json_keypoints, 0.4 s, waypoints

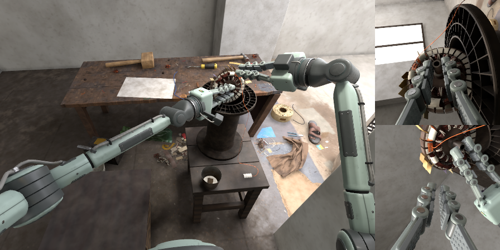R 665 -223 775, 75 54 -38, -66 58 -48, 8. L 697 -200 678, 59 -80 -14, -20 3 -98, 15. Camera 148 -8 1090, 70 -7 -71, -9 -100 0
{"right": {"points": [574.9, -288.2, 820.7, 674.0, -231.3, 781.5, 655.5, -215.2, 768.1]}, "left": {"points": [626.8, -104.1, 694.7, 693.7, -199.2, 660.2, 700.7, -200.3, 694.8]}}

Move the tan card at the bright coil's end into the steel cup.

{"right": {"points": [627.8, -303.2, 823.5, 725.7, -249.0, 777.9, 706.0, -232.1, 765.0]}, "left": {"points": [626.7, -104.1, 694.5, 695.2, -199.5, 667.8, 699.1, -200.0, 687.4]}}
